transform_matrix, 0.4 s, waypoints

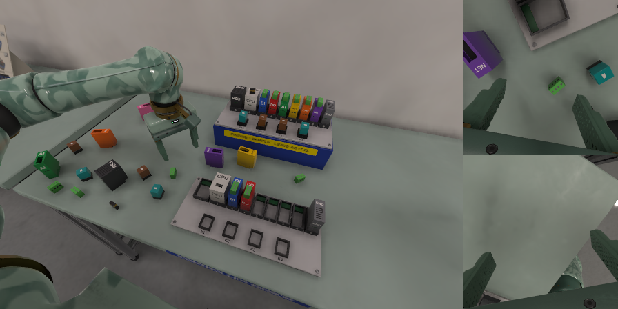R 452 -469 251, 0 0 -100, -70 -71 0, 110. L 443 295 119, 0 -1 -100, -84 55 0, 78. Base. Head 22 47. Camera 157 30 481, 64 26 -73, 37 -93 0
right matrix: 0.709 -0.705 -0.001 0.452 -0.705 -0.709 0.005 -0.469 -0.004 -0.003 -1.000 0.251; gripper: 0.110
left matrix: -0.549 -0.836 -0.004 0.443 -0.836 0.549 -0.006 0.295 0.007 0.000 -1.000 0.119; gripper: 0.078
base: 0.000 0.000 0.000
head: 0.381 0.813

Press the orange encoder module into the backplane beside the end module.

right matrix: 0.709 -0.705 -0.001 0.452 -0.705 -0.709 0.004 -0.469 -0.003 -0.002 -1.000 0.251
left matrix: -0.741 -0.672 -0.006 0.450 -0.672 0.741 -0.001 0.450 0.005 0.003 -1.000 0.111
